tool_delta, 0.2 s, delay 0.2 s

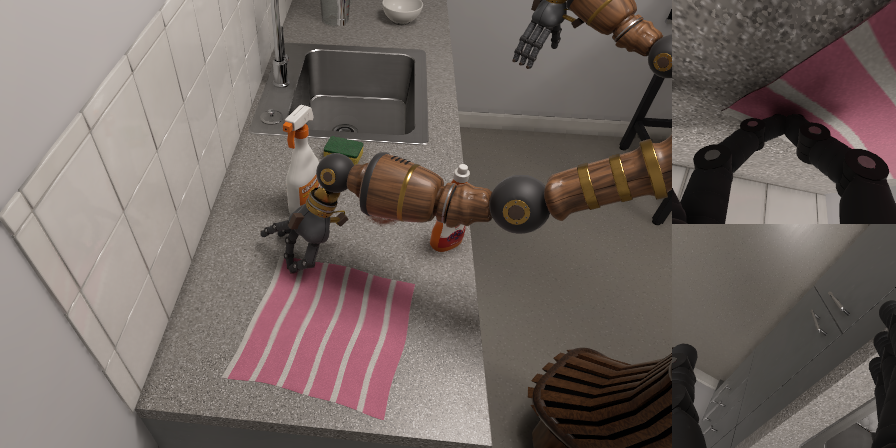R 573 712 1353, 0 100 0, -78 0 -63, 126, tips 0 -75 145, 23 74 147, 0 74 147, -23 74 147. L -92 860 704, -40 88 -25, 53 0 -85, 0, tips 0 8 145, 23 -98 133, 0 -4 146, -23 -98 133. Camera 878, 0 72 69, 100 0 0

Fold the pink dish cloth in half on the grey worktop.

R500500500 L497492497501502504532t500519500i500496496m500477500r500496496
